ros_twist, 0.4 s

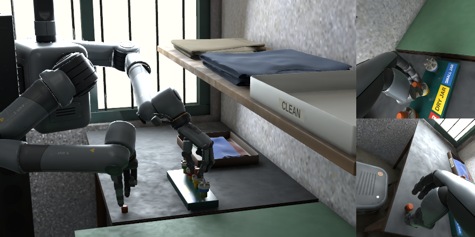R 129 -318 50, 0 -2 -100, 52 85 -2, 46, tips 16 16 124, 26 78 124, 6 78 124, -13 40 66. L 370 -324 80, -3 1 -100, -58 81 2, 8, tips 16 -34 123, 25 -58 125, 6 -58 124, -14 -43 56. Base. Camera -443 -1588 633, 49 83 -26, 86 -51 -1

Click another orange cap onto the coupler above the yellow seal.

right_twist: {linear: {x: 0.000, y: 0.000, z: 0.000}, angular: {x: 0.00, y: 0.00, z: 0.00}}
right_gripper: {position: 0.045}
right_thumb: {thumb_x: 0.000, thumb_y: 0.000, thumb_z: 0.000}
right_index: {index_x: 0.000, index_y: 0.000, index_z: 0.000}
right_middle: {middle_x: 0.000, middle_y: 0.000, middle_z: 0.000}
right_ring: {ring_x: 0.000, ring_y: 0.000, ring_z: 0.000}
left_twist: {linear: {x: 0.000, y: 0.000, z: 0.000}, angular: {x: 0.00, y: 0.00, z: 0.00}}
left_gripper: {position: 0.017}
left_thumb: {thumb_x: 0.002, thumb_y: 0.021, thumb_z: 0.000}
left_index: {index_x: 0.002, index_y: -0.018, index_z: 0.000}
left_middle: {middle_x: 0.000, middle_y: -0.024, middle_z: 0.000}
left_ring: {ring_x: 0.000, ring_y: 0.003, ring_z: 0.005}
cmd_vel: {linear: {x: 0.000, y: 0.000}, angular: {z: 0.000}}
